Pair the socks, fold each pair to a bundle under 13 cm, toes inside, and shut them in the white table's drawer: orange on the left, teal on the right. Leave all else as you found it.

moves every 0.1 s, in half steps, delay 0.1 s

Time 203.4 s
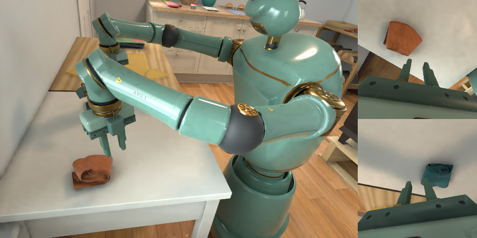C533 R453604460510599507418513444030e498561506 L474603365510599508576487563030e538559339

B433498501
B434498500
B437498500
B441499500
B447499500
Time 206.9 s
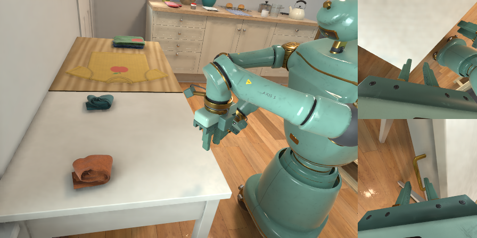C533 R546640433444582488420443483034e560586510 L535603380510599508576487563030e598559353

R474536496
R479534495
R480528497
R490516500
R498504500
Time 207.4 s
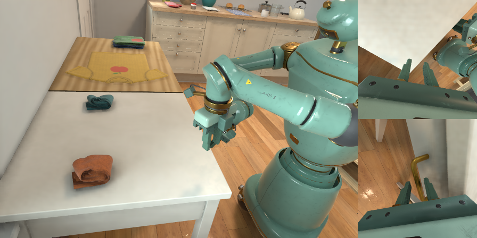C533 R539650432445582488419443483034e561592510 L535603380510599508576487563030e598559353

hold
R500498500500500500480
hold
hold
R504500501
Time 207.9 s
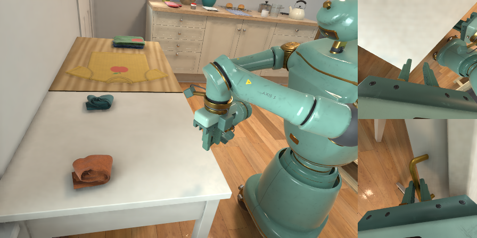C533 R538651432444582488420443483014e562592510 L535603380510599508576487563030e598559353

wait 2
R523500505501500496500
R547502511502500492500
R564502515503500486500
R572502517504500482500
R580502516503500478500
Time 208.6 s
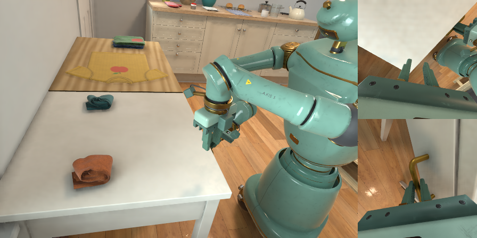C533 R546651434449585489417448482014e562592511 L535603380510599509576487563030e598559353

R586504518506500475500
R590504519506500473500
R592504521506500473500
R590502521506500473500
R586502518506500475500
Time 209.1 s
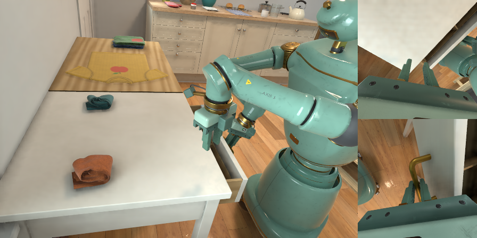C533 R569651439469595493407468480014e561591511 L535603380510599509576487563030e598559353

R578502516505500479500
R570502516504500481500
R558502513504500484500
R547502511503500488500
R527500506
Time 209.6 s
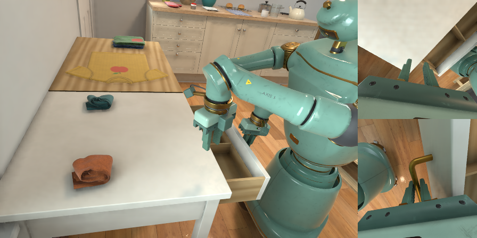C533 R588652443487599497403487479014e561591509 L535603380510599508576487563030e598559353

hold
R502498500
hold
R502498500500500498520 L496498499500496502540
L474500496493472511540
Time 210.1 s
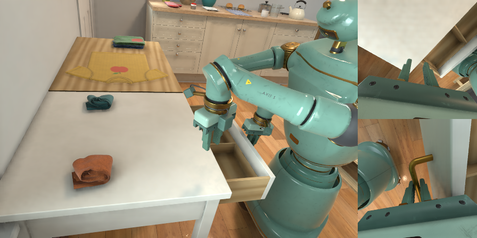C533 R592652444490599498403490479014e561591508 L535603380509599508576487564030e598559353

R500490500 L448502492487446520540
R500450500 L437500490486436524540
R500406500500500502500 L435500489490434526538
R491392502499504504500 L437500488493432529500
R478398505499508506500e490412508 L437500490495434532500
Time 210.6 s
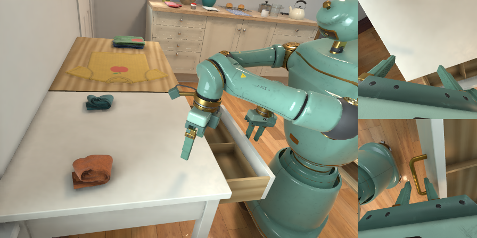C533 R591638444489599497403489479034e559582507 L520604377489599499534505594110e595558358

R457412511495514511500e494426525 L435502489499434533500
R438424512490520518500e497436540 L434502491503434533500
R420436517484526523500e500452553 L435500489506438536500
R405446519482530525540e502470562 L439498490508444537500
R397456521482534523540e504486564 L463498493505464524500
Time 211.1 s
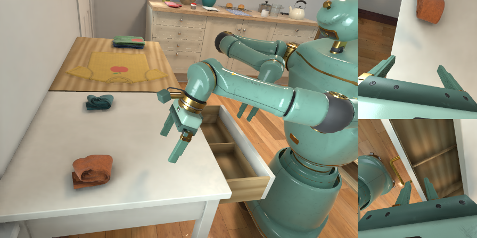C533 R575617447474596491404473499035e558563516 L502605374465593486472504596110e592558364

R394462523481536518540 L488500497
R392470523479536512535
R390478524480538506500
R388484524482542500500
R388488524480544497500 L500498500
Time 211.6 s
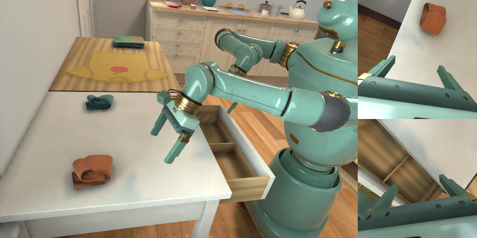C533 R545609454459590487414466537109e560563532 L499605374460590483462500592110e591559366

R388492524479542495500
R388492524479542495500
R386492523481542496500
R386490523481542496500 L502498500
R388490524479544495500
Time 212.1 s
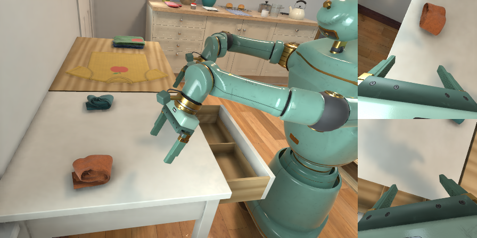C533 R514607460459590487435481574109e561566536 L499605374460590483462500593110e591559366

R388490524479544495500
R386490521481542496500
R395492519482538496500
R438494512488524499500
R481498504
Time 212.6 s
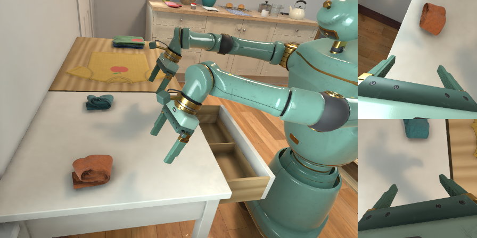C533 R484605467460591487468500595109e558567525 L499605374460590483462500593110e591559366

hold
R502498498
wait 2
R502498498
L502500498
R500498498
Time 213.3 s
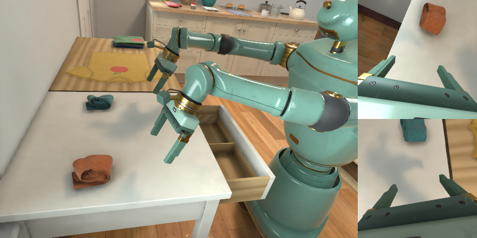C533 R484605467458590486469500595109e558567524 L499605374460590483462500593110e591559366

hold
hold
hold
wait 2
B502500500
B503500500
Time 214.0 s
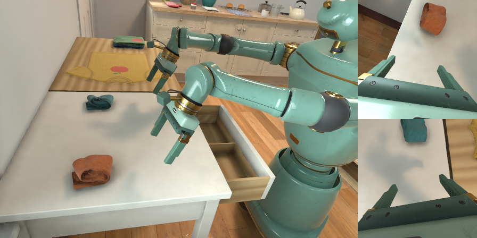C533 R483605467458590486469500595109e558567523 L499605373460590483462500593110e591559366

B504500500
B506500500
B507500500
B507500500
B508500500
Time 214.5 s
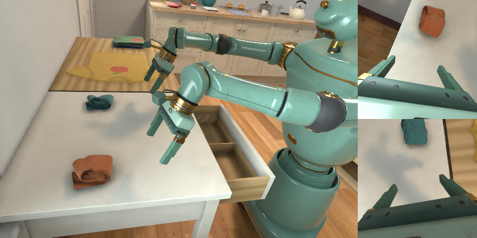C533 R480605466458590486469500595109e556567523 L496605373460590483462500593110e588559365

B509500500
B510500499
L502498500 B511500499
B511500500
B512500500
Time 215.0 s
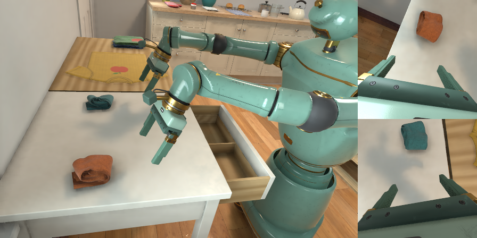C533 R475605465458590486469500595109e551567522 L490605372460590483462500593110e583559364

B513500500
B513500500
B514500500
B514500499
B514500499
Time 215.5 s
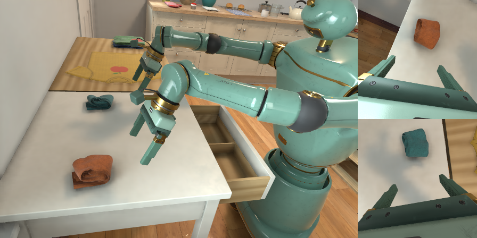C533 R468604464458590486469500595109e544567520 L483605370460590483462500593110e576559362

B515500500
B515500500
B515500500
B515500500
B514500499
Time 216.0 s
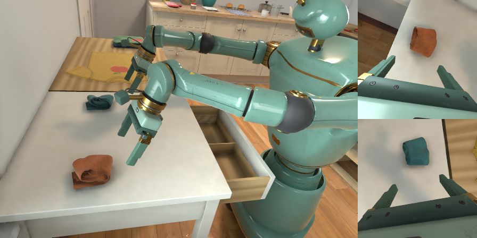C533 R460605462458590487469500595109e536567519 L475605369460590483462500593110e568559361

B514500499
B514500500
B514500500
B514500500
R502498500 B513500500
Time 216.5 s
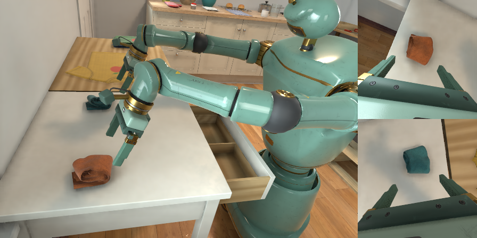C533 R452605461458590487469500595109e528567517 L467605368460590484463500593110e560559359

B512500500
B511500499
B511500499
B510500500
B509500500
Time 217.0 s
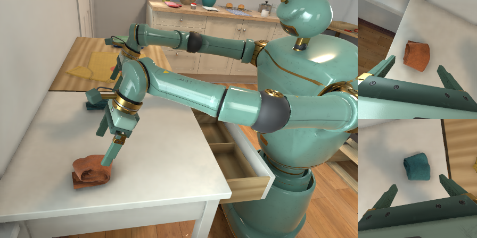C533 R446605460458590487470500595109e522567516 L461605367460590484463500593110e554559358

B509500500
B508500500
B506500500
B505500500
B505500500
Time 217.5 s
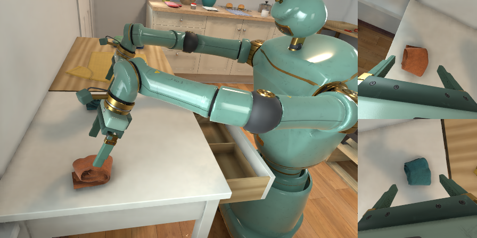C533 R442605459458590487470500595109e518567515 L457605366460590484463500593110e549559357

B504500500
hold
hold
hold
hold
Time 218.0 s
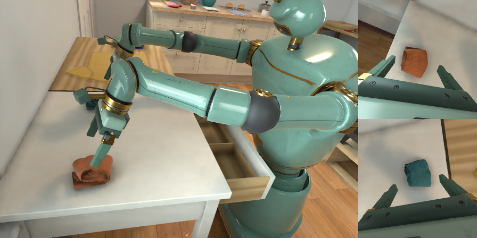C533 R441605459458590487470500595109e516567515 L456605365460590484463500593110e548559357

hold
R483518494 L503516497
R466538488 L504536493
R462550487 L496550489500498500500
R469552491 L492552490
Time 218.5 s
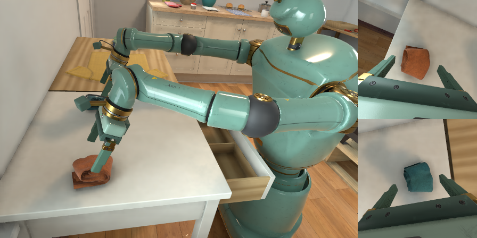C533 R436610457459590487469500595109e516569510 L456610364460590484462500593110e548561356

R479552495 L491548496
R487552495 L491548496
R493542496 L495542497
R498532500 L498530500
R500516500 L500514500
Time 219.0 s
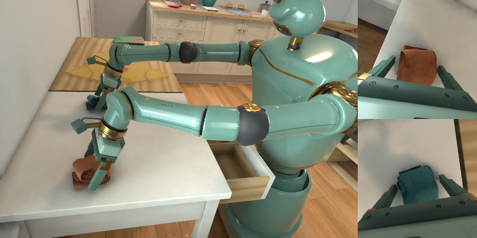C533 R431624456459590487469500595109e516575501 L454624363460590483462500592110e547569359

hold
L502500500
hold
hold
R502500500500500500460 L502498500500500500460
R502498500500500500460 L502498500500500500460
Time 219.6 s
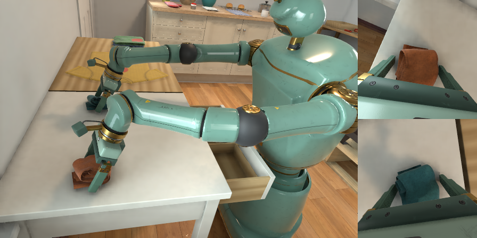C533 R431625456458590487470500595109e516576501 L453625363460590483462500592110e547570359

R502498502500500500460 L500498500500500500460
R500498502500500500490 L500496500500500500490
R500498500500500500490 L502496500500502500490
R500498500500500500490 L502498500500500500490
R502498500500500500490 L500498500500500500490
